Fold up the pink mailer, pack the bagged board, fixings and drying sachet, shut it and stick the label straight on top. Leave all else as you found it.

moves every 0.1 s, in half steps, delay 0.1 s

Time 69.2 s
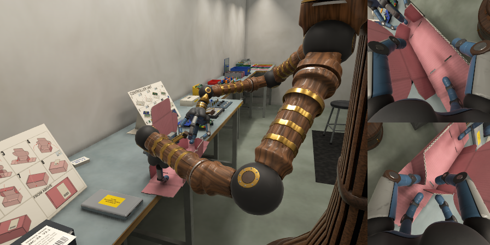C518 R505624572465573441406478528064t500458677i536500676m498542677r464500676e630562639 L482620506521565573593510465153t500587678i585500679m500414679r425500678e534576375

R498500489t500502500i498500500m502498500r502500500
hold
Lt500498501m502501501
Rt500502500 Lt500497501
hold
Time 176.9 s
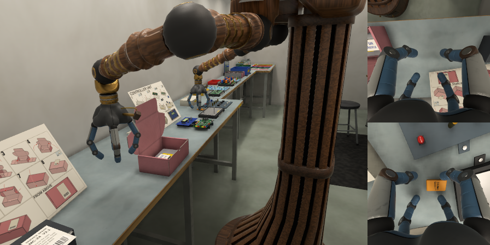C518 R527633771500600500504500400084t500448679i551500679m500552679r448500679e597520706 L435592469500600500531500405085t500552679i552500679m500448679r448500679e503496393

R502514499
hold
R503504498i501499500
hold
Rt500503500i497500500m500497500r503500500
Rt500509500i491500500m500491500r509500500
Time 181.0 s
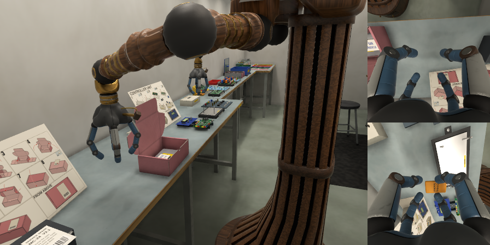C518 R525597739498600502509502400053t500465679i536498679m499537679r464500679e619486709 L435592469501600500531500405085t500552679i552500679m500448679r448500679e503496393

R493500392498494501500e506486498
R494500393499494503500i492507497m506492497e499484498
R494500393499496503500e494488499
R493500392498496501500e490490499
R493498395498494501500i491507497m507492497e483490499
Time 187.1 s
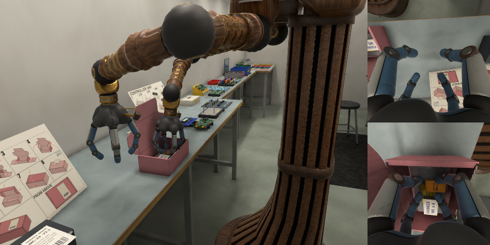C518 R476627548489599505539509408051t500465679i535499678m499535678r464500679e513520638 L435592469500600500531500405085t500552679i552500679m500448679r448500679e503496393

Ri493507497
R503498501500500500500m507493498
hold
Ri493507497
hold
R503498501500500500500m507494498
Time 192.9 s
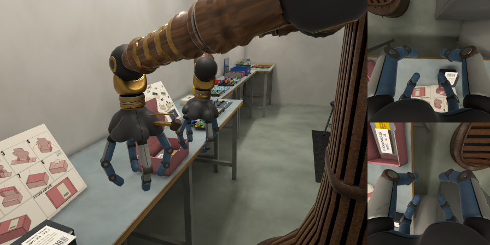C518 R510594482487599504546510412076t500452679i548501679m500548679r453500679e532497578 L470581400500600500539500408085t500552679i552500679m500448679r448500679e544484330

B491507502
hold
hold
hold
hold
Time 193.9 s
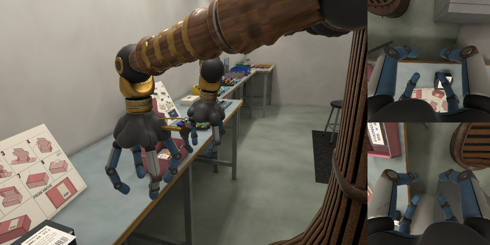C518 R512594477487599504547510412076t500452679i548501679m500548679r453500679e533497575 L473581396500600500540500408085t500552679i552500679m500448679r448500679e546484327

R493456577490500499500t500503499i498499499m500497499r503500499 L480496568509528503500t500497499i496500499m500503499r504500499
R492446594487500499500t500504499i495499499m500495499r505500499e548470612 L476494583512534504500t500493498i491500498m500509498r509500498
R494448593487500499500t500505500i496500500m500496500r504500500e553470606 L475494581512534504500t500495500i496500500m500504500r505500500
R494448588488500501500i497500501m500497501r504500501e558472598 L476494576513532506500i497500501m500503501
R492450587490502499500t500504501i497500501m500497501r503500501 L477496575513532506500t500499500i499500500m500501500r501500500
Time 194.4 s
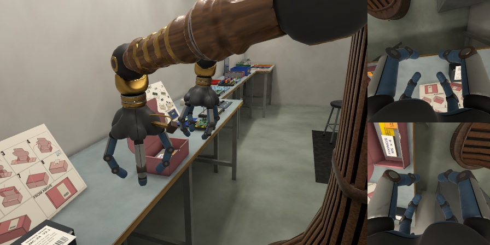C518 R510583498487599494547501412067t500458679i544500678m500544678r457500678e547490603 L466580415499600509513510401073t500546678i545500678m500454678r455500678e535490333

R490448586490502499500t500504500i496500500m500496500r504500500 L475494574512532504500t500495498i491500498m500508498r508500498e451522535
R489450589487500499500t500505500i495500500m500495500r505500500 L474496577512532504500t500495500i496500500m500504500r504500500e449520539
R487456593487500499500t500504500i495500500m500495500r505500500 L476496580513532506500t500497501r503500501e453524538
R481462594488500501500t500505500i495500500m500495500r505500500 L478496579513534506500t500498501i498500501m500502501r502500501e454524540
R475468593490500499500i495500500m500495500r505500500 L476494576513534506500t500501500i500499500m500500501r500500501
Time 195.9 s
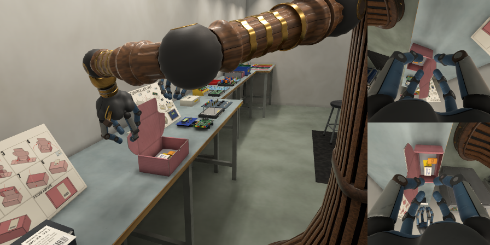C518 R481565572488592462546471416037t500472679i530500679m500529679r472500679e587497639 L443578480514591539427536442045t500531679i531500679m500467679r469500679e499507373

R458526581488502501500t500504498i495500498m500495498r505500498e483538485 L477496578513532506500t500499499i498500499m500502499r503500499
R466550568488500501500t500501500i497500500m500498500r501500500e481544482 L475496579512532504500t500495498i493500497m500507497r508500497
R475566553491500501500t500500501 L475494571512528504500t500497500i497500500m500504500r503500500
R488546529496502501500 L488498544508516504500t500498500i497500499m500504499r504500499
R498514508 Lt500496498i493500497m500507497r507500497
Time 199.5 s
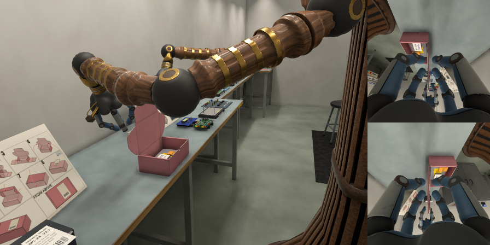C518 R471577591488587452545462419033t500474679i526500679m500526679r475500679e584527628 L436577501523587544412538470031t500526679i526500678m500475679r475500679e495527397

hold
hold
R502514492t500498500i502500500m500502500r497500500 L509514506t500503500i502500500m500497500r497500500
R503528483499502503500 L514528514i503500500m500496500
R503534479t500495500i505500500m500504500r495500500 L518534519t500504500i505500500m500495500r495500500
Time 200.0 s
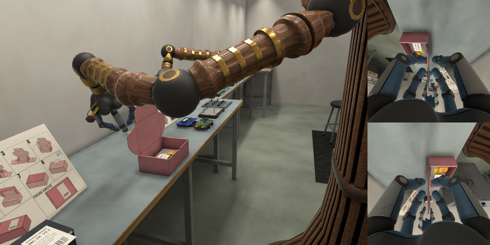C518 R471579590488587452545462419033t500474679i526500679m500526679r474500679e584528628 L436578502523587544412538470032t500526679i526500679m500474679r474500679e495528397

R501534483t500499500i501500500m500501500r499500500 L515532519t500501500i501500500m500499500r499500500
R500536478500502500500 L515536519
R497538478t500504500i497500500m500497500r503500500 L515538519t500497500i498500500m500502500r503500500
R496538476t500503499i497500499m500497499r503500499 L513538520t500498499i498500499m500502499r503500499
R497536478t500506497i492500496m500492496r508500496 L512536518t500495498i493500497m500507497r508500497
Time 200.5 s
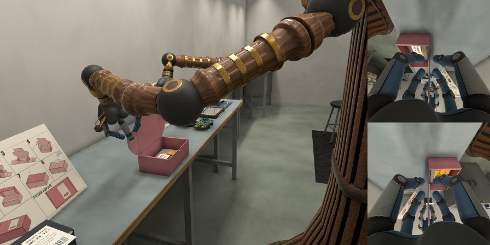C518 R470590584486587452544462419035t500473679i528500679m500528679r472500679e584536623 L440590508523587545412538470036t500528679i528500678m500472678r472500679e497535402

R498522487500504500500t500503500i496500500m500496500r504500500 L509522511500494500500t500496500i496500500m500504500r504500500
R503506493499510498500t500502499i497500499m500497499r503500499 L506504501500488500500i498500501r503500501
R506496498499514498500t500499501i503500502m500503502r497500502 L505498497500488500500t500498502i499500502m500501502r502500502
R506496498497514499500t500504500i497500501m500498501r502500501 L508498497501488497500t500496501i497500501m500503501r504500501
R506498498497512499500t500503501i498500501e504500502 L506498498501488497500t500495500i496500500m500504500r505500500
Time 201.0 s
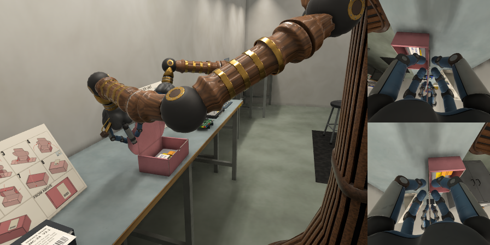C518 R470594582484586452537461416028t500476678i524500678m500524678r476500678e586540623 L442594510520587546415539464027t500523679i524500679m500476679r478500679e499539400

R504498499499512498500t500504501i496500501r506500501 L504498499501488497500t500494500i495500500m500505500r506500500
R504498499499512498500t500504500i495500500m500495500 L503498498501486497500t500495500i495500500m500505500
R508500497499512498500t500505500i495500500m500495500r505500500 L505498497501486497500t500495500i495500500m500505500r505500500
R511500495498520501500t500505500i494500500m500495500r506500500 L512498497503480501500i495500500m500505500e512512482
R513498491499528506500t500505500i494500500m500495500r506500500 L517500496504472502500t500496498i496500498m500504498r505500498
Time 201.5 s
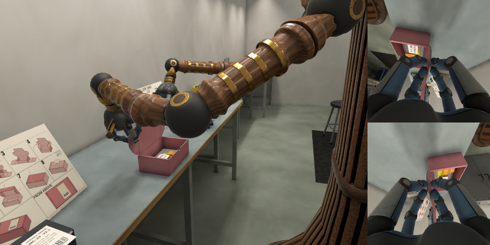C518 R470595581479586454526459412016t500483679i518500679m500519679r482500679e591542624 L442594510516586549422541453015t500516680i517500679m500482679r485500680e502541396

R515498490500532507500t500499500i494500500m499500500r506500500 L518498495505468504500t500493495i491500494m500510494r510500494
R515500490497534507500i494500499r506500499 L518500498505466504500t500488493i486500491m499516490r515500490
R515500490497536507500i494500499r506500499 L518500498505464504500t500488493i487500492m498516490r514500491
R515500490500536507500i499500499r506500499 L518500498506464506500i489500494m496515491r512500493
R514500488500534507500t500505498i494500497m498494497r505500497 L517500501505466504500r511500493e534532482
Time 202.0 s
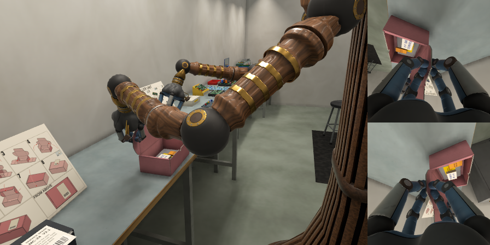C518 R473595579460584463499459409016t500482679i512500680m502518679r489500680e605553623 L446594509496584555439541432009t500514678i512500676m502485677r490500676e513552387

R513500487497534507500t500510495i487500492m498487493r512500492e531532485 L518498502507466503500m495514492
R511502483496534505500t500514493i481500488m498481490r517501488 L519500504507466503500
R511502483498534504500t500513493i481500488m497482490 L519500507507464503500
R511500483497536507500 L519500507506464501500
R508500483497536507500 L519500507506466501500
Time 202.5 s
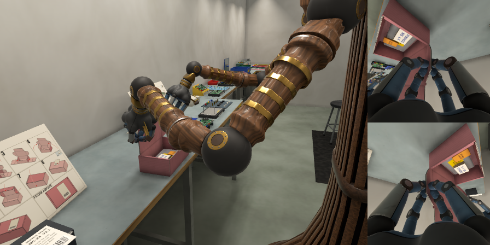C518 R475595577447581475474457414010t500485678i511500679m503514677r491499678e612561619 L449594509477581554460543419008t500513678i512500676m502486677r490500676e522560386

R507500481496534505500 L520500508508466502500i490501494m494513492
R506500479494534506500 L519500511508466502500
R506500479493534507500 L518500512508466502500
R506502479493534507500 L518500512510466501500
R503502479493534507500 L518500512512466499500e536540536
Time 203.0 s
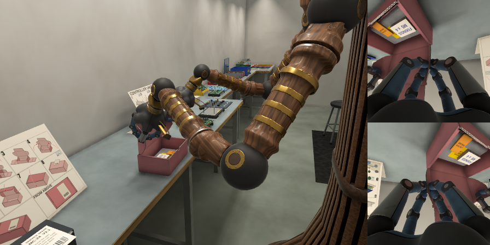C518 R477594573436576493448450431009t500485678i511500678m503513677r491499678e618575604 L453594512457576548491550414007t500513678i511499676m501486677r490500677e535574393

R502500477493534507500 L517500515512466499500e533536538
R500500478493534507500 L515502516512466499500
R497502478493534507500 L515502516512466499500
R496502476490532507500 L513502520511468498500i490503494m495513492r513499492
R495502477488530508500e487518456 L512502521512470497500
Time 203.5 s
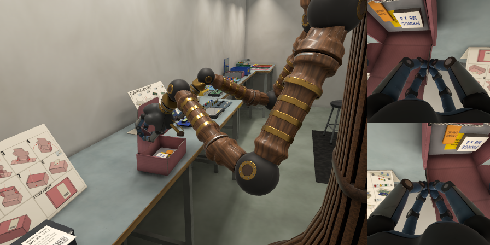C518 R476594568431572509433441455008t500486678i511500678m502513677r491499678e617585588 L456594515443572540519559421007t500513677i512499676m500486677r489501676e544584404

R497502485493518504500e491510475 L510502515509482499500
Rm499486492e494504492
R499500496501500502500 L505502504500500500500
Li489505493m494513492r513498492
hold
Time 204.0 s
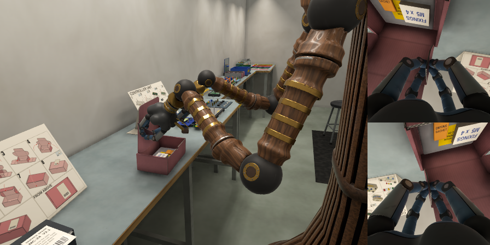C518 R476595566431571514430438466008t500486678i511501679m502513677r491499678e616586585 L456594517439571536529562427007t500513677i512499676m500486677r489501677e547586408

R501500494500500500500 L505500504500500500500
R497500488494512502500 L508500512506488498500
R495500482491520504500 L509502518511480498500
R499502488497506502500 L507502510504494499500
R504500502506488498500t500507496i486499492m500489494r513503492 L503502498496514501500t501491495i490505494m494512493r512497493
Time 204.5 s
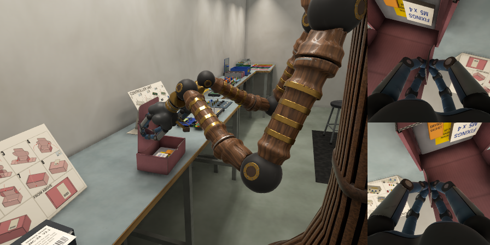C518 R475595565431570518428435476008t500486678i511501679m502513677r490498678e615587581 L457594519437570533537565433007t500513678i512499676m500486677r489501677e549587412

R507500507509478496500t500502498i495499497m500497498r505501497 L501500490491522501500t501492496i492506495m494510494r511496494
R508500509508476494500t500499500i501500500m500501500r499500500 L499500488489524502500t500495497i494504497m496507496r508497496
R507500510508476494500t500499500i501500500m500502500 L498500487492524503500t500498499i498501499m498503499r503499499
R508500512508476494500m500500499e504478543 L497500485492524503500t500501500i501500500m500499500r499501500e479480464
R507498514506476494500t500500499m500501500r499500500 L496498486491522501500t500501500r498501500
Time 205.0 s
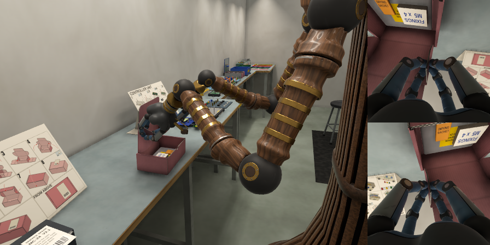C518 R476595567431571510432440457012t500484678i513501679m502515678r489498678e617584589 L456594516442572539521560423009t500513678i513499676m501485678r489501677e545584404

R506494513504476495500t500498500i502500500m500502500r498501500 L494494487493522500500t500499499i499500499m499501499r500501499
R503492512504478495500t500492500i511500499m499508501r487501500 L495494489494524499500t500500499i500500499m499500500r499500500
R503492512504478495500t500496501i508499499m499503501r490502500 L495494489493522497500t500502500i502500500m499498500r498500500
R506492513504478495500t500491500i510499500m499507501r488501500 L496492486493522497500t500510500i510501501m499490500r490500501
R509488513504478495500i504499501m499504501r495501501 L498486487494522499500t500505500i506501502m499494500r495499501
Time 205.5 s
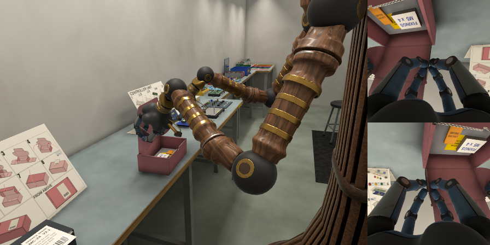C518 R477594571433574499441446441023t500478679i520500678m501520678r480499678e617578600 L455594513452575545504554416014t500516678i514499676m501483678r487501677e537577396

R517472511504484495500t500490500i507500501m499508501r493500501 L507472481496516501500t500510500i510501502m499491501r490499502
R529454507502490496500t500497500i504500500m499505500r497500500 L513456477497510499500t500504500m500496501
R535438506502488496500t500496500i507500500m499507500r494500500 L518444473496508498500t500508501i511500501m500491501r489500501
R532432508504484495500t500499500e486454552 L521440474494510499500t500502501i505500501m500497501r494500501e466464474
R515440509508476490500i504500500m500504500r495500500 L511446483492518498500t500507500i508500500m500492500r491500500
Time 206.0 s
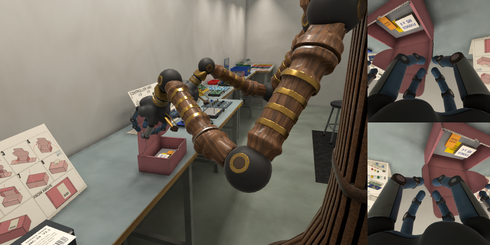C518 R483582573437577492448450431040t500469678i528500679m500528679r472500678e617570611 L458583507458577548493550414036t500528679i528500678m500472679r474500679e532570388

R500452507511468488500t500499500i503500500m500503500 L497456492487526499500t500502500i502500500m500498500r496500500
R490462507511466488500 L490462499484530498500t500507500i507500500m500493500r492500500
R488466508511466488500m500502500r498500500 L488464501484532498500t500502500i503500500m500497500r497500500
R491464508511466488500i501500500 L488464501484534498500t500507500i507500500m500493500r493500500
R492464506511466488500 L490466499484534498500t500502500i502500500m500497500r497500500
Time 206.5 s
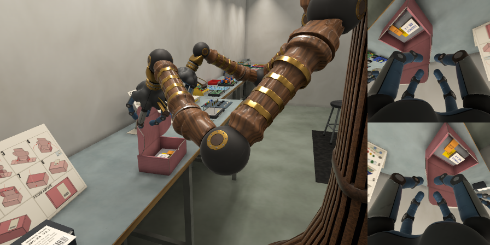C518 R483571575449585484467464413045t500468678i532500679m500532679r468500678e605551624 L456572506471584547471539413049t500534679i534500678m500466679r466500679e515553386

R489464502511468488500 L487468499484532498500t500507500i507500500m500493500r493500500
R484466498512468490500t500499500i501500500m500501500 L484470498485530495500t500502500i503500500m500497500r497500500
R482468495515468490500 L481472496484528494500t500507500i507500500m500493500r493500500
R477470491517468489500 L477478491483524492500t500502500i503500500m500497500r497500500
R474470486519470490500 L471484485484520487500t500507500i507500500m500493500r493500500
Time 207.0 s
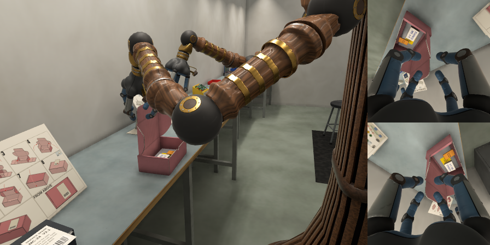C518 R479563575465592482493478403047t500467678i533500679m500533679r467500678e590533629 L452565505488591539447527420064t500542679i541500678m500458679r458500679e502535390

R471472478521472491500 L463490481483514482500t500502500i503500500m500497500r497500500
R466474470522472493500 L455502472482506476500t500506500i506500500m500494500r494500500
R461476466524472493500e421432471 L448510465481498472500t500502500i503500500m500497500r497500500e463446546
R459478463524474493500e421432464 L445516460480494470500t500506500i506500500m500494500r494500500
R459478463524474493500 L449516462481492472500m500496500
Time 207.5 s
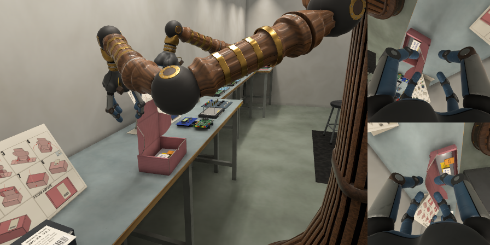C518 R469556568477597494520498402047t500467678i533500679m500534679r467500678e570515623 L440565497512596524447526419076t500548679i548500678m500452679r452500679e492521400

R459476463526474495500 L471508478489494483500
R462478465524476496500
R480484477513484498500
R498492494504494499500
L504498502
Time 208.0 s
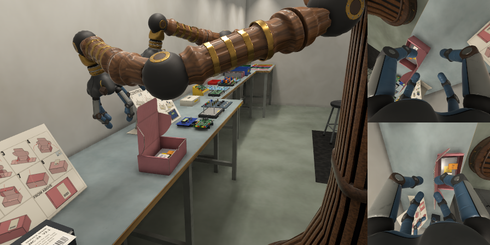C518 R459552560481598507539514409047t500467678i533500679m500534679r467500678e557504614 L435567493522596518452526416084t500552679i552500679m500448679r448500679e490518404

hold
hold
hold
L504498499
R506498498 L506496498
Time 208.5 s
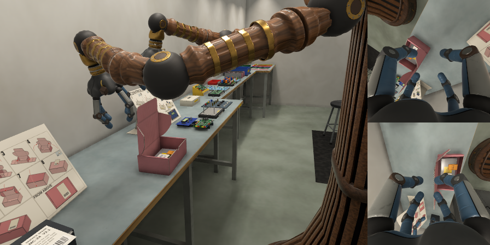C518 R460552561481598507539514409047t500467678i533500679m500534679r467500678e557504614 L435567493521596518452526416084t500552679i552500679m500448679r448500679e490518404

hold
hold
hold
R506524494501496502500t500502500i498500500m500498500r501500500
R509548485501492504500t500502499i495500498m500495498r504500498
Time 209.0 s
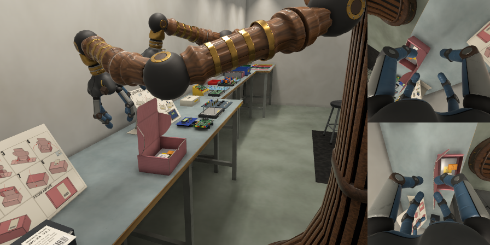C518 R460552560481598507539515409047t500467678i533500679m500534679r467500678e558506614 L435567493521596518452526416084t500552679i552500679m500448679r448500679e490518404

R508550487501494504500t500501500i498500500m500498500r501500500
R507542496i498500499m500498499r501500500e504518499
R504538499t500504499i494500498m500494498r505500498e503518498
R503534501t500503501i497500501m500497501r503500501e502520496
R503534501t500503501i497500501
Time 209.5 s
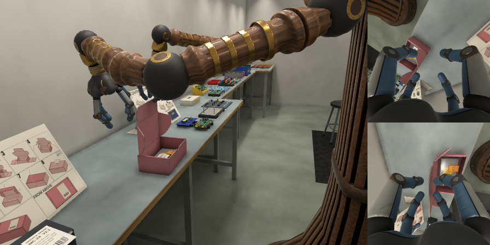C518 R461564558479597507542516411041t500469678i529500678m500530678r469500678e559511614 L435567493521596518452526416084t500552679i552500679m500448679r448500679e490518404

R503532501t500503501i498500502m500498502r501500502
R503518501t500504500m500497500r504500500
R504504502t500504499i495500498m500494498r505500498
Rt500502500i499500500m500498500r502500500
R503498501r501500500
